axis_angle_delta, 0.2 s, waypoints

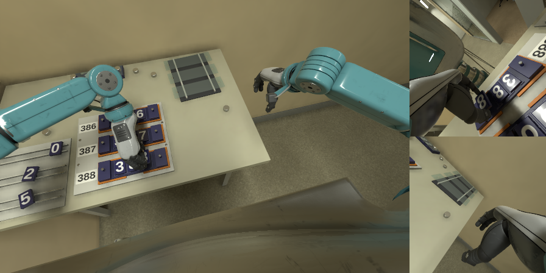R 456 -289 98, 0 0 -100, 100 0 0, 66, tips 15 6 125, 21 87 125, 4 87 125. L 377 104 53, -2 -18 -98, 100 -1 -2, 26, tips 15 -18 124, 15 -74 125, 7 -44 70. Base. Camera 134 -17 555, 46 -12 -88, -25 -97 0

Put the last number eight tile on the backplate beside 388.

right position: 0.0 0.0 0.0; rotation: 0.53 0.76 -0.38 0.6; gripper: 6.7; thumb: 0.0 0.0 0.0; index: 0.0 0.1 0.0; middle: 0.0 0.0 0.0
left position: 0.0 0.0 -0.9; rotation: -0.09 -0.12 0.99 0.3; gripper: 2.3; thumb: 0.0 -0.2 -0.1; index: 0.0 0.2 0.0; middle: 0.0 0.0 0.0
base: 0.0 0.0 0.0
